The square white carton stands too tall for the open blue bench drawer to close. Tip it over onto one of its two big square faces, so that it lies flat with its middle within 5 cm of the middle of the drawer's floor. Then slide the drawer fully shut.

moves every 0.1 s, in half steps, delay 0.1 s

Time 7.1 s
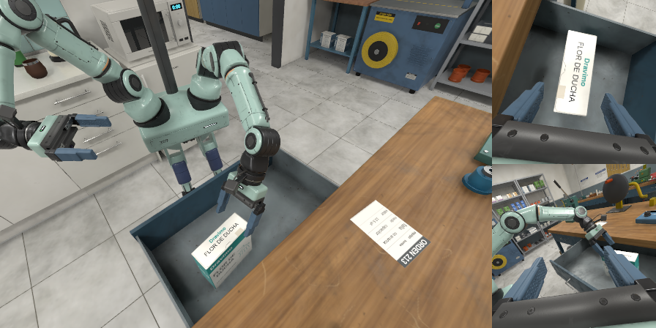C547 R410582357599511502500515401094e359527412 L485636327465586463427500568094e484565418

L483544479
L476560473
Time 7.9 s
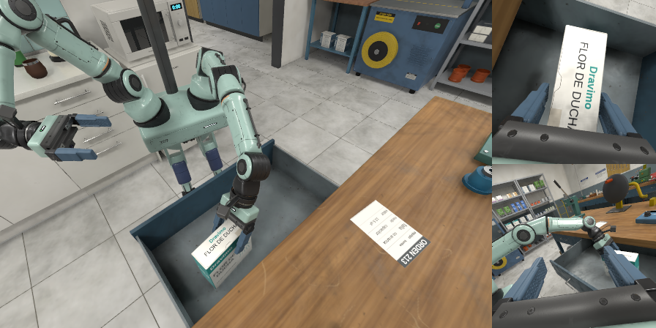C547 R410582357599511502500515401094e359527412 L479650320465586463427500569079e481581412

hold
hold
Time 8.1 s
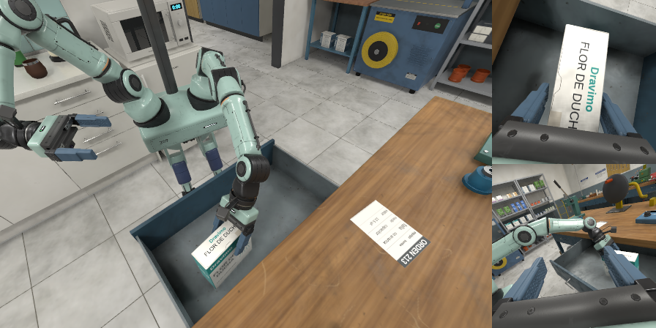C547 R410582357599511502501515401094e359527412 L479651320465586463427500568079e481581412

L500500500500500500482
hold
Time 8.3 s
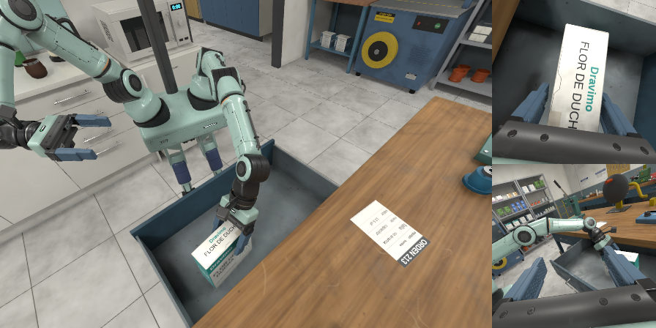C547 R410582357599511502501515401094e359527412 L479651320465586463427500568079e481581412

hold
hold
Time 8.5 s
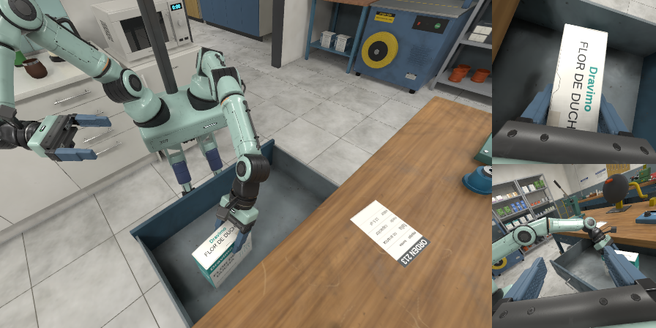C547 R410582357599511502501515401094e359527412 L479651320465586463427500568064e481581412

L500500500500500500496
hold
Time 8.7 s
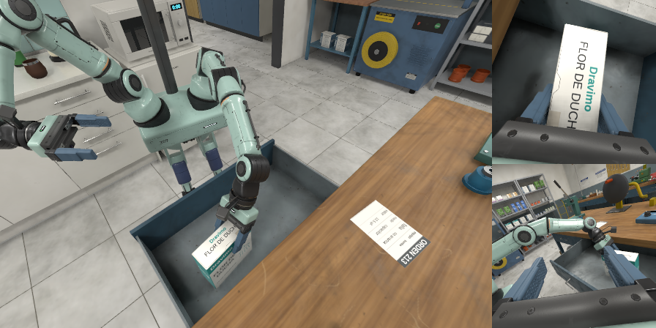C547 R410582357599511502501515401094e359527412 L479651320465586463427500568064e481581412

hold
L505492504501490508505
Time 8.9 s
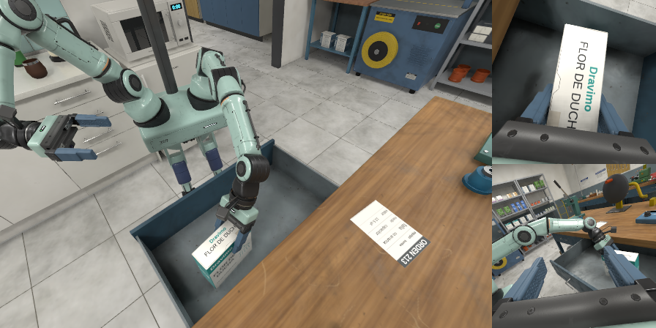C547 R410582357599511502501515401094e359527412 L478651320465586463427500568064e481581412

L511484509503482518500
L516476515504474527500
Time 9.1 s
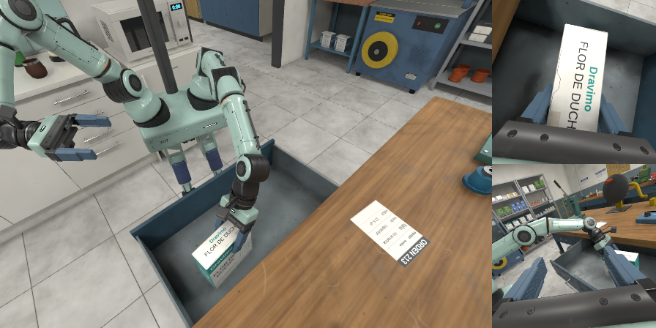C547 R410582357599511502501515401094e359527412 L479651320465586462426499567064e481581412

L519472515503470531500
L519472518503468531500
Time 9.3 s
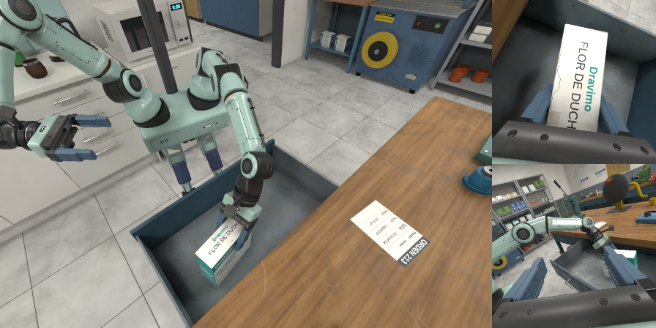C547 R410582357599511502501515401094e359528412 L480649322461583461421492561064e484578414

L520478516503468531500
L519486518503470531500
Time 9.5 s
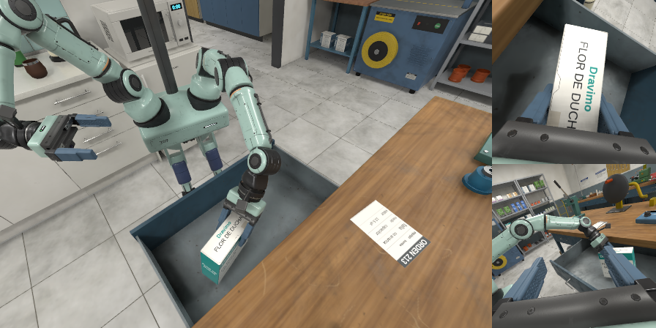C547 R410582357599511502501515401094e359527412 L482647323457580457417483552064e487575416

L522494517505470532500
L522498517505470532500
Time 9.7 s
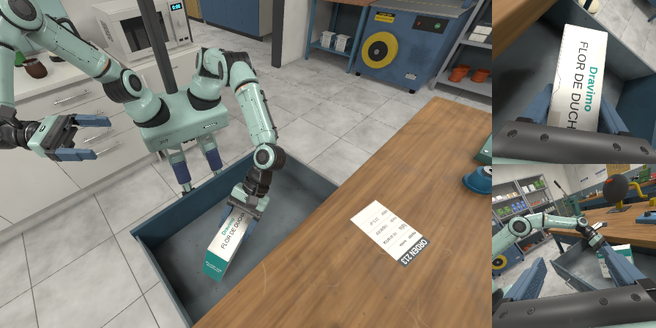C547 R410582357599511502501515401094e359527412 L484645325454576454414474543064e490572418

L522500517505468532500
L520504516503468531500
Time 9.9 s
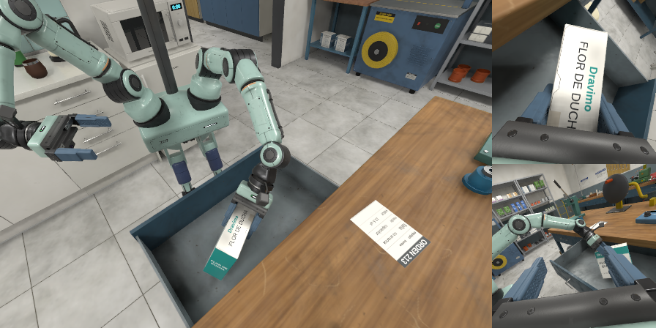C547 R410582357599511502501515401094e359527412 L486645326451572450413464534064e494571420

L520506516503468531500
L520508516505470532500
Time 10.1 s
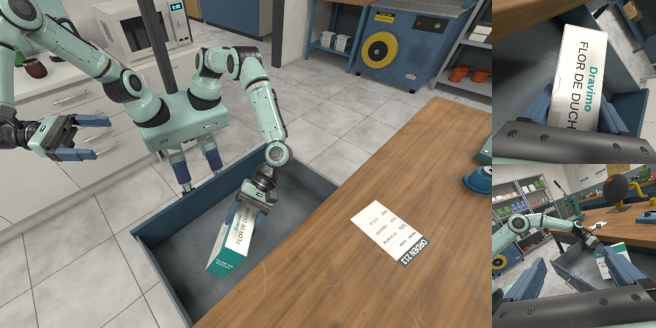C547 R410582357599511502501515401094e359527412 L488646328449567446414455524064e497570422

L522510517505470532500
L525512517505470532500
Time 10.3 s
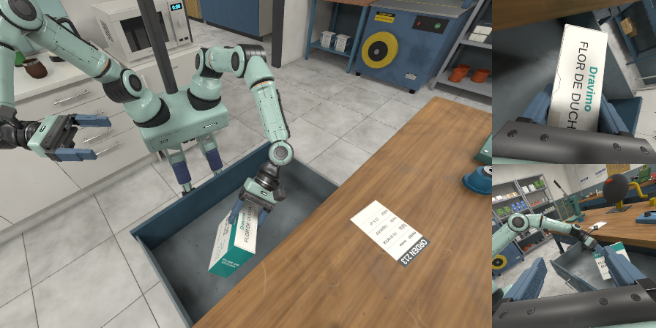C547 R410582357599511502501515401094e359527412 L490647329448563442417446515064e500570424

L522516517503468531500
L523520516503468531500
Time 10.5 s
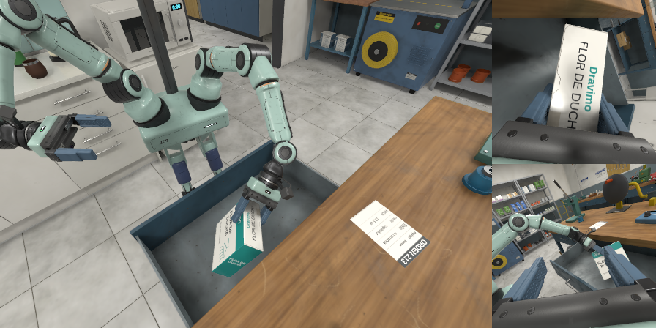C547 R410582357599511502501515401094e359527412 L492648331448559438422437506064e504570426

L522524517505468532500
L525530517505470532500
